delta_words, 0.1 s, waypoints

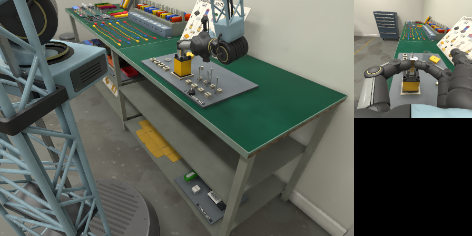R 50 307 966, -50 19 85, 86 -1 51, 4, tips 0 -16 158, 30 100 174, 0 12 161, -30 100 174. Camera 1288, 1 60 80, 100 -2 0

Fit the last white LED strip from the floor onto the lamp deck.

R left 6 down 12 away 8 tipaway 0 close 4t500504498i500500500m500494497r500501500
